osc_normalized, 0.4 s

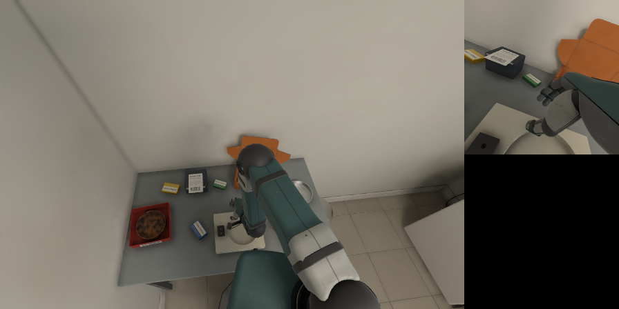R 378 290 898, -1 39 -92, 97 24 9, 43, tips 15 18 125, 21 76 125, 4 76 125. Base. Camera 11 192 1878, 57 15 -80, 26 -97 0

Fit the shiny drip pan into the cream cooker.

[0.192, -0.408, -0.015, 0.132, 0.014, -0.410, 0.11, 0.000, 0.000, 0.000, 0.000, 0.000, 0.000, 0.000, 0.000, 0.000, 0.000, 0.000, 0.000]
